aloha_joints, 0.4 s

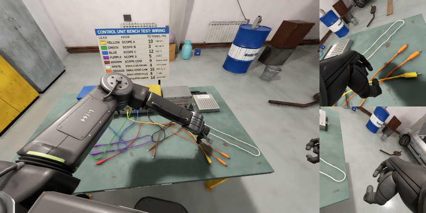R joints 110 110 -110 125 58 -65 51, 383 -489 187, 2 5 -100, 87 -50 0, 13, tips 14 21 90, 14 58 92, 6 36 62, -8 34 55, -18 33 50. L joints 91 2 -116 93 60 -40 75, 437 -152 73, -20 -8 -98, -77 62 10, 12, tips 14 -22 90, 14 -57 91, 6 -36 62, -8 -34 55, -18 -33 50. Torso joints 731. Base. Head 10 46. Camera 132 12 602, 68 12 -72, 17 -98 0
[1.586, 0.040, -2.028, 1.631, 1.044, -0.703, 1.312, 0.15, 0.014, -0.022, 0.090, 0.014, -0.057, 0.091, 0.006, -0.036, 0.062, -0.008, -0.034, 0.055, -0.018, -0.033, 0.050, 1.919, 1.925, -1.924, 2.175, 1.007, -1.142, 0.896, 0.16, 0.014, 0.021, 0.090, 0.014, 0.058, 0.092, 0.006, 0.036, 0.062, -0.008, 0.034, 0.055, -0.018, 0.033, 0.050, 0.731, 0.000, 0.000, 0.000, 0.174, 0.802]

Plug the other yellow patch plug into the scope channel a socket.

[1.344, -0.113, -1.920, 1.262, 1.416, -0.520, 0.404, 0.15, 0.014, -0.022, 0.090, 0.014, -0.057, 0.091, 0.006, -0.036, 0.062, -0.008, -0.034, 0.055, -0.018, -0.033, 0.049, 1.917, 1.926, -1.930, 2.177, 1.001, -1.136, 0.902, 0.16, 0.014, 0.021, 0.090, 0.014, 0.058, 0.091, 0.006, 0.036, 0.061, -0.008, 0.034, 0.055, -0.018, 0.033, 0.049, 0.734, 0.000, 0.000, 0.000, 0.172, 0.802]
